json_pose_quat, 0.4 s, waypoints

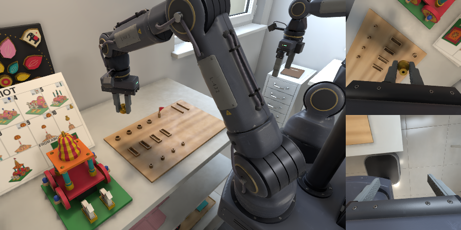R 251 -320 263, 0 0 -100, 0 -100 0, 110. L 539 244 184, 0 0 -100, 84 54 0, 25. Base. Camera -23 580 600, 57 -59 -57, -71 -71 3
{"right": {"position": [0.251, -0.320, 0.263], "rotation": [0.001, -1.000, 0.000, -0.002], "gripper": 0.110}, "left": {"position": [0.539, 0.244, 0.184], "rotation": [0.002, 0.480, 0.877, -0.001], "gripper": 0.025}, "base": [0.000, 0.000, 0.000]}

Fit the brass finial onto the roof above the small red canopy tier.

{"right": {"position": [0.251, -0.319, 0.263]}, "left": {"position": [0.511, 0.383, 0.241], "rotation": [0.000, 0.470, 0.882, -0.002], "gripper": 0.000}}
